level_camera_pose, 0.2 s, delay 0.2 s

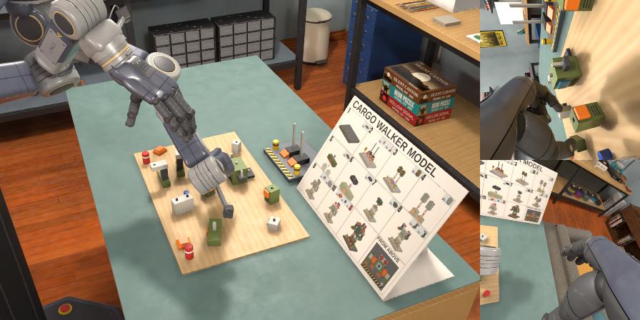R -150 503 808, 0 100 0, 97 0 -25, 96, tips 15 -12 123, 21 106 124, 4 106 125, -13 107 122, -28 104 102. L -93 845 1099, -51 65 57, -74 1 -67, 27, tips 15 -17 124, 15 -76 125, 7 -44 74, -10 -41 66, -22 -39 59. Base. Camera 914, 0 59 81, 100 1 0
R462626452500600500597500475096t500500500i500500500m500500500r500500500l500500500 L477711525449565557426501433027t500500500i500500500m500500500r500500500l500500500 B500500500

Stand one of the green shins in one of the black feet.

L476711524448564557426500432027r500500499
